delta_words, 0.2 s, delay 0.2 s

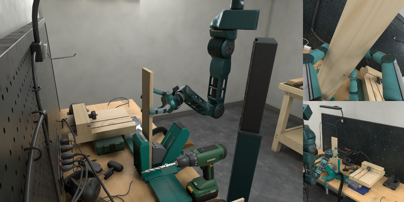R -27 377 874, -93 0 -38, -38 -1 93, 79, tips 0 -72 151, 31 18 151, -31 18 150. Camera 1618, 0 38 93, 100 0 0

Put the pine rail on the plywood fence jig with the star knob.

R right 1 up 16 away 1 close 15t500542498i484481491m515481492
